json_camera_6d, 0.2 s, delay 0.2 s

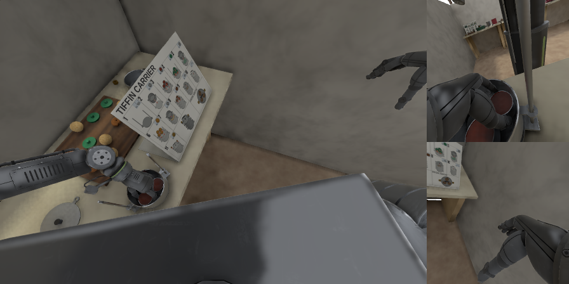R 411 -126 375, 0 46 89, -17 -87 45, 81, tips 13 -11 103, 18 89 104, 3 90 105, -11 90 102, -24 88 86. L -233 192 545, -4 74 67, -99 -12 7, 34, tips 13 -7 104, 13 -70 105, 5 -38 54, -8 -35 48, -18 -34 44. Base. Camera 613, 0 -46 -89
{"right": {"position": [0.411, -0.126, 0.375], "rotation": [-0.985, 0.154, -0.081, -0.174, -0.875, 0.452], "gripper": 0.081, "thumb": [0.013, -0.011, 0.103], "index": [0.018, 0.089, 0.104], "middle": [0.003, 0.090, 0.105], "ring": [-0.011, 0.090, 0.102], "little": [-0.024, 0.088, 0.086]}, "left": {"position": [-0.233, 0.192, 0.545], "rotation": [-0.129, 0.660, -0.740, -0.991, -0.117, 0.068], "gripper": 0.034, "thumb": [0.013, -0.007, 0.104], "index": [0.013, -0.070, 0.105], "middle": [0.005, -0.038, 0.054], "ring": [-0.008, -0.035, 0.048], "little": [-0.018, -0.034, 0.044]}, "base": [0.000, 0.000, 0.000]}

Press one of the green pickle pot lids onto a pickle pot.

{"right": {"position": [0.411, -0.126, 0.375], "rotation": [-0.985, 0.154, -0.080, -0.174, -0.875, 0.452], "gripper": 0.081, "thumb": [0.013, -0.011, 0.103], "index": [0.018, 0.089, 0.104], "middle": [0.003, 0.090, 0.105], "ring": [-0.011, 0.090, 0.102], "little": [-0.024, 0.088, 0.086]}, "left": {"position": [-0.235, 0.184, 0.532], "rotation": [-0.121, 0.661, -0.741, -0.992, -0.109, 0.064], "gripper": 0.033, "thumb": [0.013, -0.007, 0.104], "index": [0.013, -0.070, 0.105], "middle": [0.005, -0.037, 0.061], "ring": [-0.008, -0.034, 0.054], "little": [-0.018, -0.033, 0.048]}, "base": [0.000, 0.000, 0.000]}
